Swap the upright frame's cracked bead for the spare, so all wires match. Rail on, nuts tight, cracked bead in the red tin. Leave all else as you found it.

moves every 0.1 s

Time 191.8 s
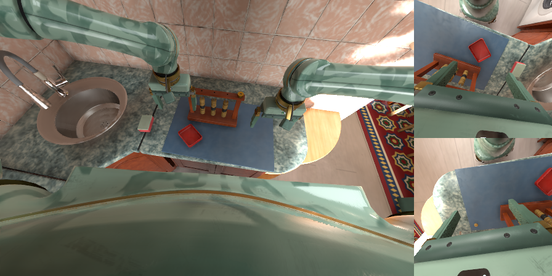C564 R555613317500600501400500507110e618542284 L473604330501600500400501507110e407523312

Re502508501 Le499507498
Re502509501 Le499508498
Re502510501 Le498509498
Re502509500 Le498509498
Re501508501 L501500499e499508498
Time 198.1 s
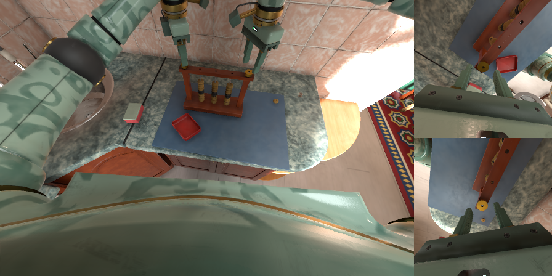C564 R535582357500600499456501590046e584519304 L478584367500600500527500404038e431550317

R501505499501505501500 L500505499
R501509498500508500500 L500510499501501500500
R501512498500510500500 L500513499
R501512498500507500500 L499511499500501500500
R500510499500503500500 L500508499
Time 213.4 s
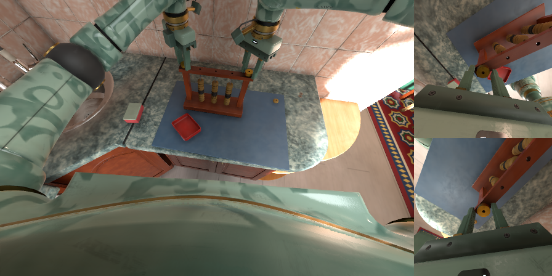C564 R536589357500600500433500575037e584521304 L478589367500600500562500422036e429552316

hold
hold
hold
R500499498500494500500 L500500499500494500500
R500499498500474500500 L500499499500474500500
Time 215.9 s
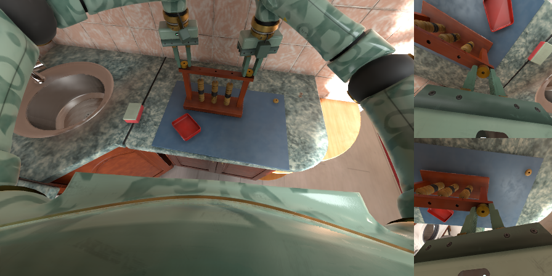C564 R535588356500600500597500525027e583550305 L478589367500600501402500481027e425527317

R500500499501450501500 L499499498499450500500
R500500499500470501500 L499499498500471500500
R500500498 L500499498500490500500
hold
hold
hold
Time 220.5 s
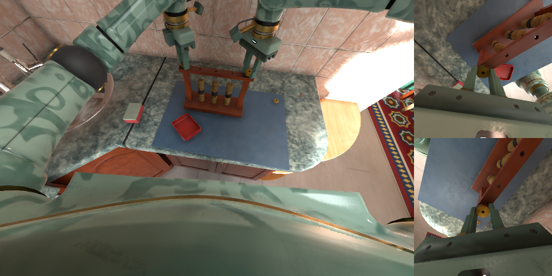C564 R536588356500600500442500581027e584519304 L478589367501600500553499415027e430553316

R500499498500494500500 L500500499500494500500
R500499498500475500500 L500499499501474500500
R500499499500455500500 L500499499501455500500
R500499499500447500500 L500499499500447500500
R500499498501446501500 L499499499500446500500
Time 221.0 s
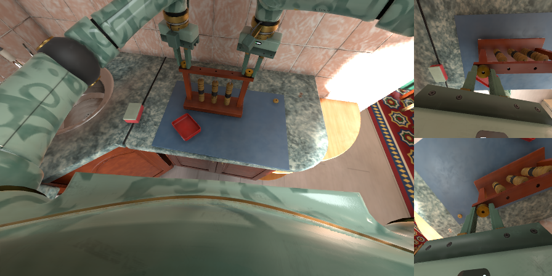C564 R536588357500600500407500537027e585524305 L478589367500600500590500457027e428550316

R500499498501446501500 L499499499500446500500
R500499498500446501500 L499499500500446500500
R500499498500446500500 L498499500500446500500
R500499498500446501500 L498499500501446500500
R500499498500445501500 L498499500501446500500
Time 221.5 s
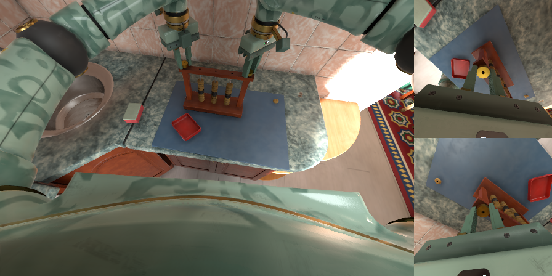C564 R535588357500600500427500432027e587532305 L479589366500600500577500563027e426544317

R500499498500446500500 L498499499500445500500
R500499498500446500500 L497499499500445500500
R500499498500446501500 L497499499500446500500
R500499498500446501500 L497499499500446500500
R500499498501446500500 L497499499500446501500
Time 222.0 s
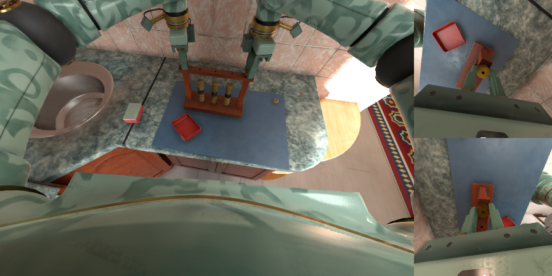C564 R535588356499600500522500402027e586540305 L479589366501600500485500599026e424538317

R500500499501446500500 L497499499500446501500
R500500499500446500500 L497499499500446500500
R500500499501446500500 L497499499500446500500
R500500499501446501500 L497499499500446500500
R500500499501446501500 L498499499499446500500
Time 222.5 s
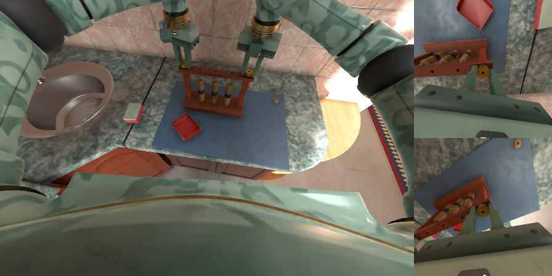C564 R535588356500600500595500468027e585546305 L479589367500600500407500538026e425531317

R500500499501446501500 L498499498499446500500
R500500498501446501500 L498499498500446500500
R500500498500446501500 L499499498500446500500
R500500498500445501500 L499499498500446500500
R500499498500451501500 L500498498500451500500
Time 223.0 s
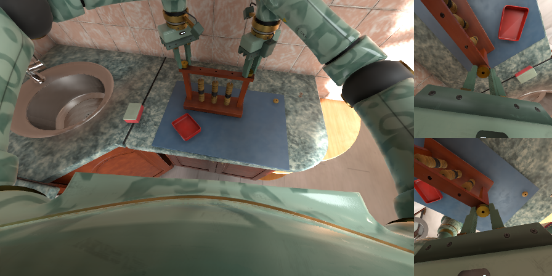C564 R535588356499600500582501557027e582553304 L478589367500600500415500448026e426525317

R500498498500471500500 L500497498500471500500
R500497498e501496501 L500496499
Re502494501
R500498498500500500500
hold
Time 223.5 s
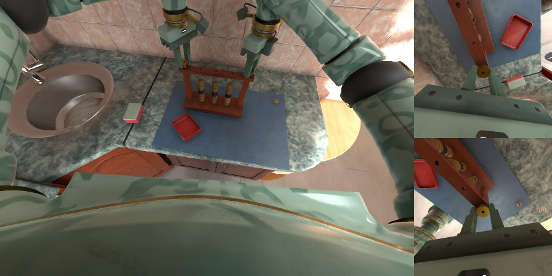C564 R536588356500600500564500577027e582554304 L478589367500600500431500428026e427523316

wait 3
L500498498
hold
L500498498
hold
hold
R500497498 L500497498
R500495498 L500495498
R500491499 L500491498
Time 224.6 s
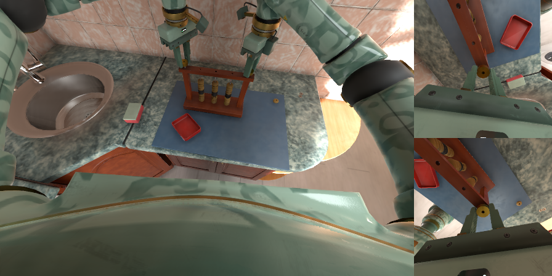C564 R535587356499600500564500577027e582553304 L478588366500600500430500428026e426522316

R500486498 L500486498
R501482497500502500500 L500483498500501500500
R504482495500503500500 L500483497500503500500
R510488490500507500500 L499488495500509500500
R516497484500513500500 L497496492500517500500
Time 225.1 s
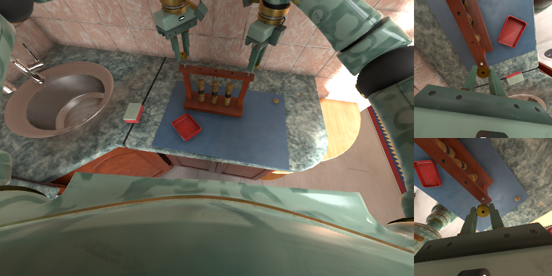C564 R538579354500600500568500573027e586547304 L478580365500600500426500433026e425519315

R519512481500519500500 L497505487500525500500e487503498
R519527480499522500500 L495511484500530500500
R515539484499524500500 L495514483500532500500
R511547488499525500500 L495515483499533501500
R509551490499525499500 L494516483499534501500
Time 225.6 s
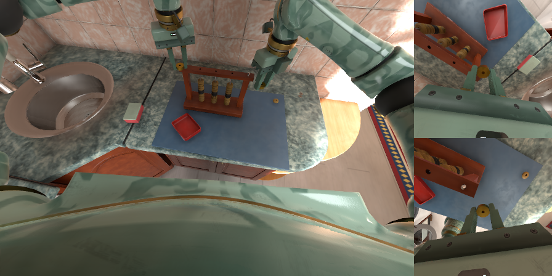C564 R546596345499600500592501538027e598555297 L476586357500600500401500483026e417523314

R509552491500525499500 L494515483500534500500
R509552491501525500500 L495515483500534500500
R508551491501525500500 L495516484500534501500
R507548492500522500500e500528484 L494517486500534501500
R506544494500517500500 L493518489499534500500
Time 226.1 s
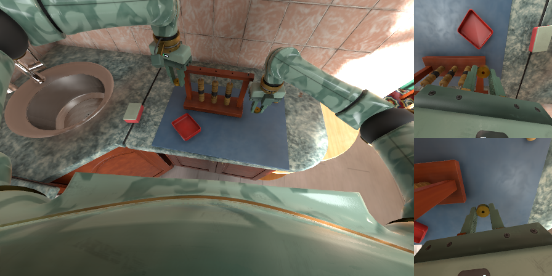C564 R551624341499600500600500492027e601571288 L472595349500600501412500547026e409532313

R503536496500511500500 L492519493499534500500
R502528497500506500500 L492520495500534500500
R501519498501503500500 L492521497500534501500
R500511499 L492521498500534501500
R500505500 L492521498500534500500
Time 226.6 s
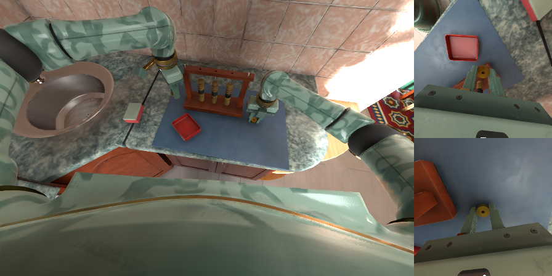C564 R552639340499600500598501480027e599578284 L468606347500600500459500591026e405544311

R500502500 L491522498500534500500
L491522498500534500500
L492521499500534500500
L492521499500534500500
L491522499500534500500
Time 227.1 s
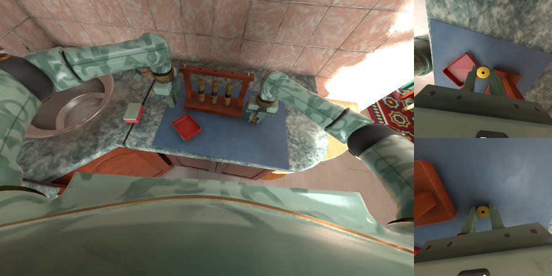C564 R552639340499600500598501481027e599578284 L464617346500600499516500599026e402554308

L491521499501534500500
L492521498501533501500
L493522498500531501500
L494522499500527500500
L495522500500519500500
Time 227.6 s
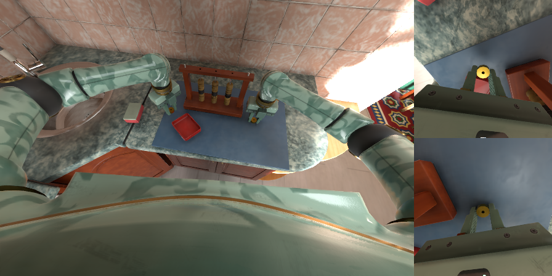C564 R552639340499600500598501481027e599578284 L459631345500600500573500568026e401562304

L497521500500512500500
L499518499500506500500
L499513500
L500508500
L501504500
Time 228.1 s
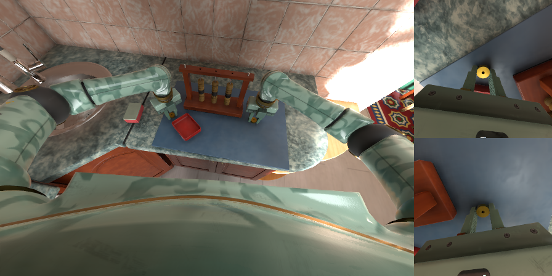C564 R552639340499600500598501481027e599578284 L458639345500600500580500559027e402567303

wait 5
R500500500 L500500500
hold
hold
hold
hold
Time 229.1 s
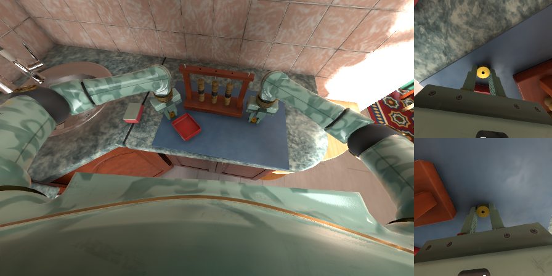C564 R552639340499600500598501481027e599578284 L458639345500600500580500560026e402567302

hold
hold
hold
R500500500500500500517 L500500500500500500518
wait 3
R500499499 L500499499
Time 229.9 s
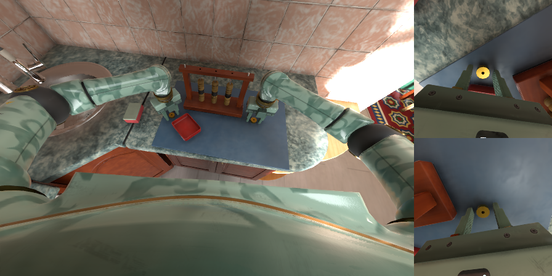C564 R552639340499600500598501481044e599578284 L458640345500600500580500560044e402567302

R500497499 L500497499
R500493499 L500494499501501500500
R499486499500501499500 L499487500501502501500
R497478499500503499500 L497480500502505502500
R492468497500508500500 L492474501506512504500
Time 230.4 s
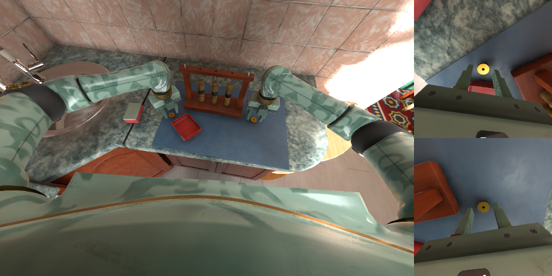C564 R552633340500600500598500479044e600575285 L458634345499600502583500556044e400564303

R486462495499513500500 L487472502511519506500
R481457494499519500500 L482473504517528507500
R476454492500523500500 L480474505520534507500
R473453491500526500500 L481476505521533504500
R473453491499527500500 L484480505519530502500
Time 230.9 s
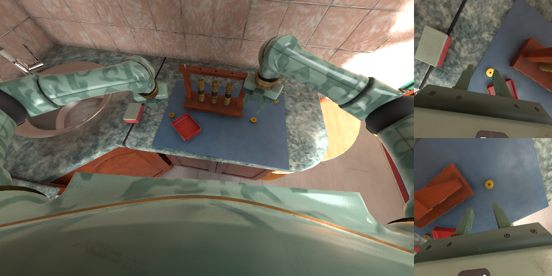C564 R542612337500600501586501449044e600562294 L450621347496595531599500513044e386559294

R473453491499527500500 L488485503515523500500
R473455493499527500500 L493489502510515499500
R473461499499527500500 L497495501505508500500
R472469507499527500500 L499499500
R472480519499527500500
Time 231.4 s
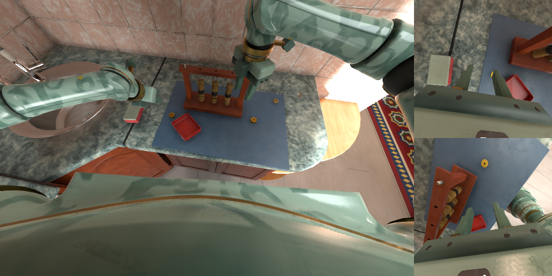C564 R526587335500600500545500411044e591541303 L445615349509586550598501481044e378557285

R472490530500527501500
R471498538500527501500
R473504542500526500500
R475506539501523500500
R479505533501519500500
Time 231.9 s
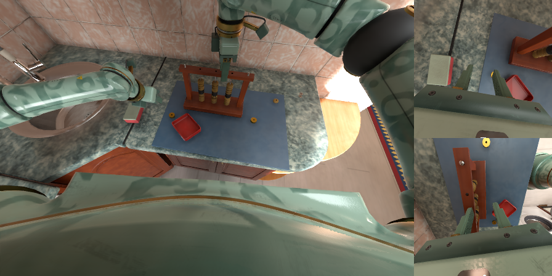C564 R511586354500600499497499400044e568536310 L445615348509586549598501481044e378557285

R486503523501513500500
R492502514501508500500
R497501507501504500500
hold
R500500500
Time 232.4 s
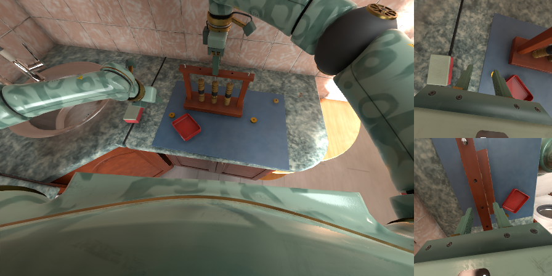C564 R507587362500600499482500402044e557536310 L445615348509586549598500481044e378557285

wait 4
L500500500
hold
L501500500
hold
L500500500
R500499500500500500492
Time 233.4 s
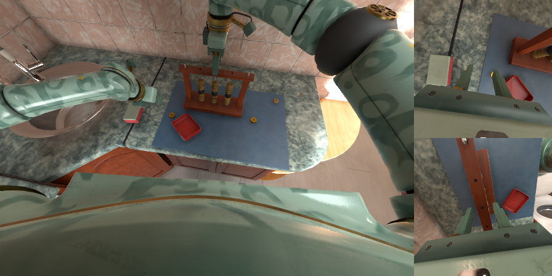C564 R507587362500600500483500402044e557536310 L445615349509586549598500481044e378557286

R500501500
R500504500
R500508500
R500510500500501501500
R500510500
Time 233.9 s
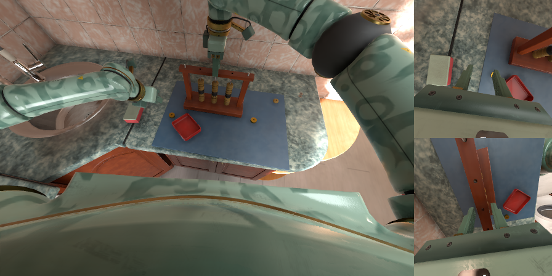C564 R507591362500600500482500402036e557538310 L445615349509586549598500481044e378557286

R500507500
R500503500
hold
hold
R500500499500500500464
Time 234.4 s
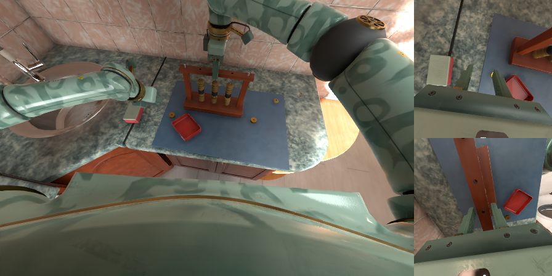C564 R507593362499600500482500402036e557540310 L445615349509586549598500481044e378557286

hold
hold
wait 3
R500498499
R500496499
R500490500
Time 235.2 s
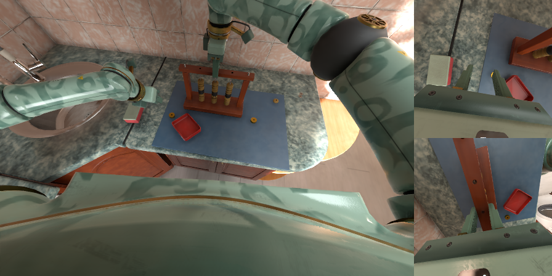C564 R507592362499600500482499402025e557539310 L445615349509586549598500481044e378557286

R500485500
R500480500
R501477499
R503478495
R506485490
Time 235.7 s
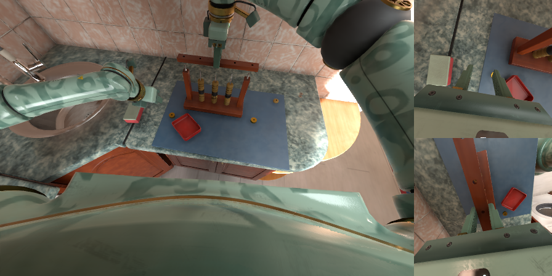C564 R507581361499600500482500402025e558534310 L445615349509586549598500481044e378557286

R511499484
R514514479
R516530476
R516541475
R515545475
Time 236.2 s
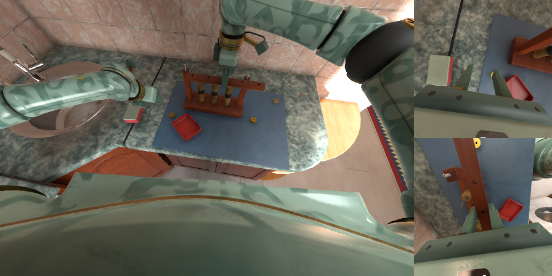C564 R515595349499600500482500402025e574540309 L445615349509586549598500481044e378557286

R515546476
R515547476500500499500
R515546477
R514545477e518532486
R513545478e516532485
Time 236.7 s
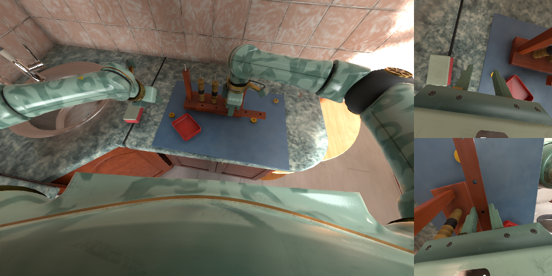C564 R523621337500600500482500402025e586556303 L445615349509586549598500481044e378557286

R511542483
R509537487
R505529492
R502522496
R500515499
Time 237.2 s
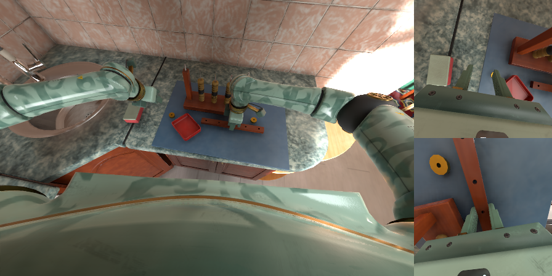C564 R526638332500600500482500402025e588567297 L445615349509586549598500481044e378557286

R500509500
hold
hold
hold
R500502499
hold
hold
hold
R500500500
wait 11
R500500500500500500514
hold
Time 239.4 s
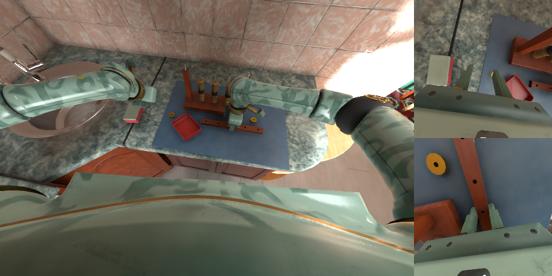C564 R526639332500600500482500402025e588568297 L445615349509586549598500481044e378557286

hold
hold
hold
hold
R500499499
R500498499
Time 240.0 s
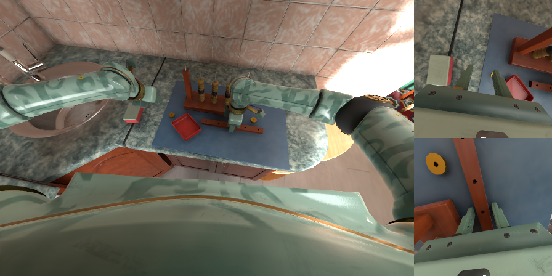C564 R526639332500600500482500402039e588568297 L445615349509586549598500481044e378557286

R501495499 L501499500500500499494
R502489499500499500500 L505499500
R503483499500497499500 L510499500
R507479498500492497500 L521498500
R512479498500486495500 L532497500501500500500
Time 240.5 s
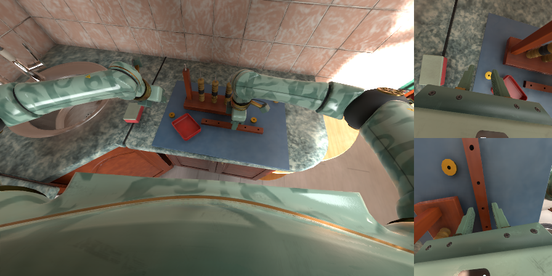C564 R529631331503600500491501400039e590564298 L452614349510586549598499481038e381558289

R518482497500478493500 L543497501
R522485496500472491500 L550496502501500500500
R525487496501470490500 L554495502502500500500
R526489496503469490500 L554495502
R526489497505468490500 L554494503
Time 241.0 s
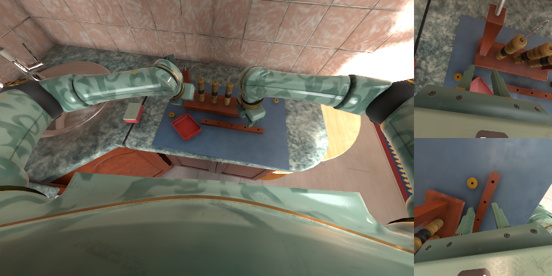C564 R541623330518598510544501410039e596558297 L480612350510585551598500482038e401563303

R525488497506468490500 L553494505502500500500
R524488498506468491500 L550494507
R524488498507468492500 L545493508502500499500
R523489498509468493500 L535494507
R521489498509469495500 L524496505
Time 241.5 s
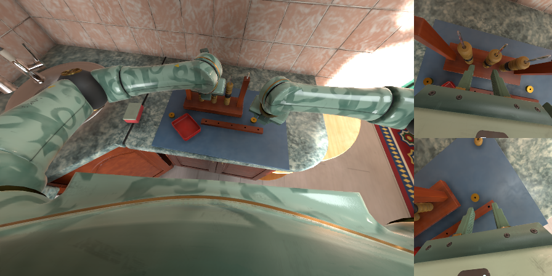C564 R554617329519591536588501453039e610556288 L503609354510584553598500482038e425564312

R517490498508473496500 L513497503
R514491499507478497500 L505498501
R509494499505485498500
R505496499503492499500
R502498500501496500500
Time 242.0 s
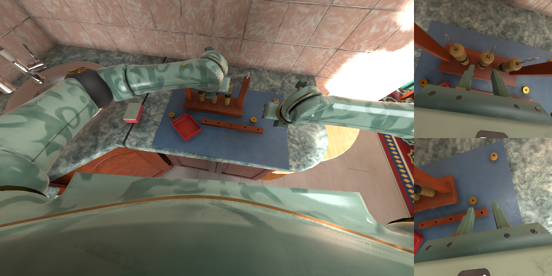C564 R560613328509587549598500481039e621554275 L506609355510584553598500482038e429564313

hold
hold
hold
L500503502500500500497
L501506505
L502511508500501500500
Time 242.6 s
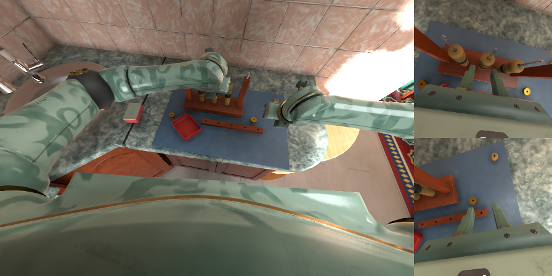C564 R560613328509587549598500482039e622554275 L506611356510584553598500482035e429564313

L503514511
L503514511
L502513510
L502510509
L501507508
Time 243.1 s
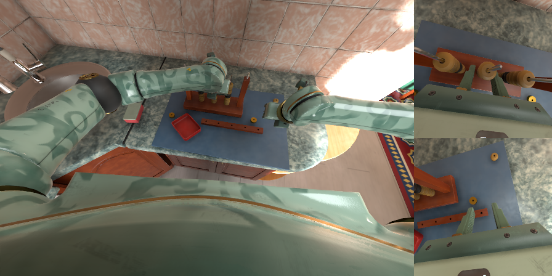C564 R560613328509587549598500482039e622554275 L508618362510584553598500481035e432567312

L501505505
L501503502
hold
hold
L499500500500500500486
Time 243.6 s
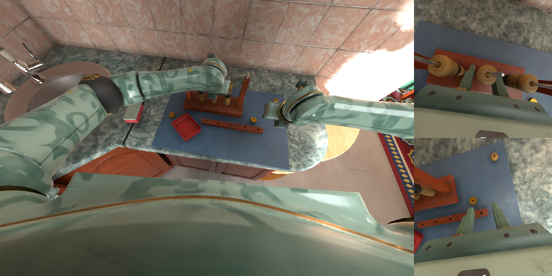C564 R560613328509587549598500482039e622554275 L508619363511584553598500481035e433567312

hold
L500499500
hold
hold
L500500499501500500493
L500500499501500500504
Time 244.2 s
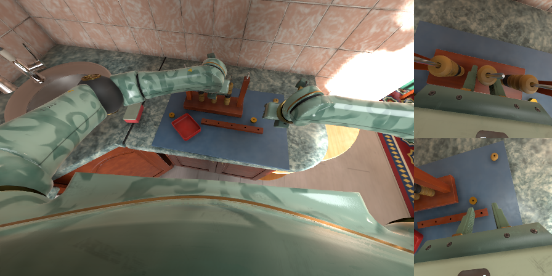C564 R560613328509587549598500482039e622554275 L508619363511584554598500481026e433567312

hold
hold
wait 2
L500497500
L500493500
L500488500
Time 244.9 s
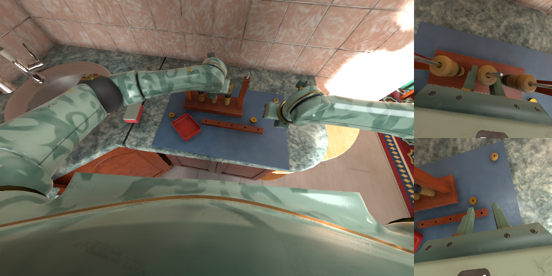C564 R560613328509587549598500482039e622554275 L508618363511584554598500481026e433567312

L500483499
L500477499
L500473500
L500471500
L499471499
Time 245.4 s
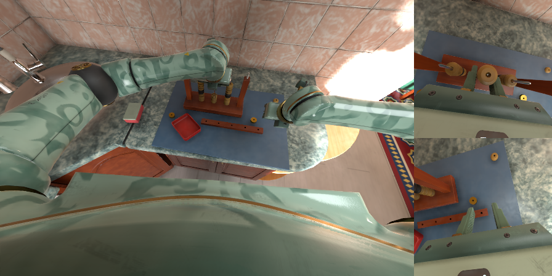C564 R560613328509587549598500482039e622554275 L508607363511584554598500481026e432561314

L500470499
L500470500
R495499501501500500500 L500470499
R489499504 L499470500
R480499510502500499500 L498472500499500500500
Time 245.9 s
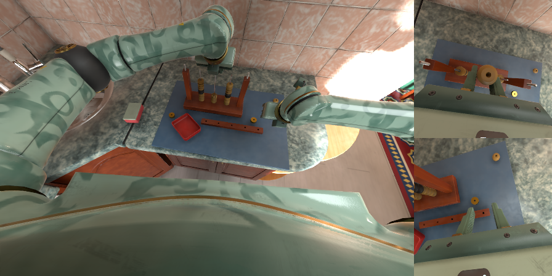C564 R558613329509586550598501482039e620555277 L508590363511584554598500481026e432552317

R470498515504500499500 L495474500
R460497519505500499500 L487478501
R454497522505500499500 L479483502
R451497523505500499500 L470490504
R451496523505500499500 L463495505
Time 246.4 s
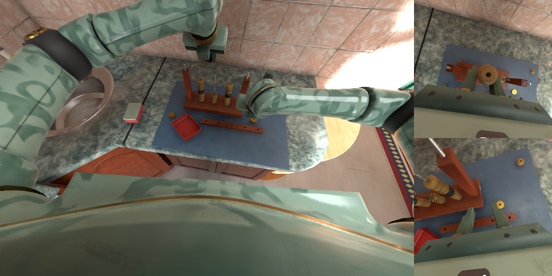C564 R536612340511582556598500482039e601560294 L499579365510584553598500481026e424547317

R451496524506500499500 L459498505
R451497523506500500500 L457499505
R455497521505500500500 L455501505
R460497519505500499500 L455501505
R470497514504500500500 L456500505
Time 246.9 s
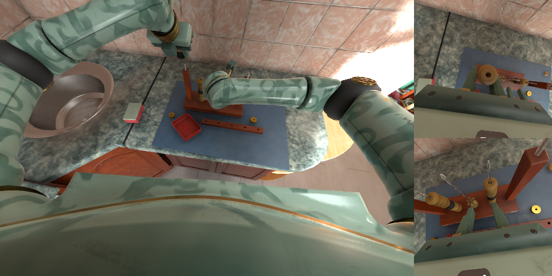C564 R511611353512576564598500481039e575562304 L475579368511584554598500481026e404548310

R480498509503499500500 L456500505
R490499505 L456500505
L458500505
R500500500 L464500504
L471500503
